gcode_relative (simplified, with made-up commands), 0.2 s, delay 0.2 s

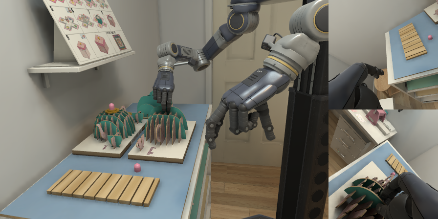R 447 -133 136, 8 -2 -100, 35 94 1, 0, tips 15 40 124, 20 56 125, 4 54 122, -10 41 66, -22 39 60. L 434 360 223, 0 -1 -100, -99 17 0, 96, tips 15 12 123, 24 -105 125, 6 -106 126, -10 -40 66, -21 -39 60. Base. Camera 682 744 436, -23 -92 -32, -96 26 -6

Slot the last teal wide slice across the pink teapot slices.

T1 G91 G1 X0.0 Y0.0 Z0.0 A0.0 B0.0 C0.0 S11.0
T1 M100 (thumb) -0.7 -0.6 1.0
T1 M100 (index) 0.3 1.9 -0.1
T1 M100 (middle) 0.0 3.6 0.6
